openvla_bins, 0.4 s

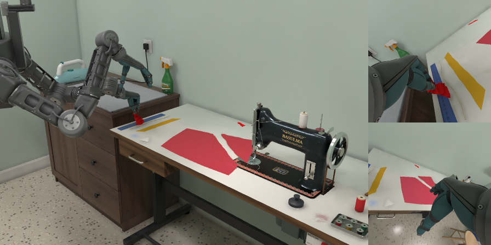R -206 -159 1651, 0 93 38, 96 -11 27, 96, tips 15 -12 123, 21 106 124, 4 106 125, -13 107 122. L -254 -64 2084, 16 84 53, -66 48 -57, 0, tips 15 -39 126, 17 -51 125, 6 -45 63, -10 -43 56. Base. Camera 801, 0 -93 -38

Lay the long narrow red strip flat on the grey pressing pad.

128 128 128 128 128 128 255 128 128 128 128 128 128 128 128 128 128 128 128 125 105 122 137 126 121 0 128 128 128 128 128 128 128 128 128 128 128 128 128 128 128
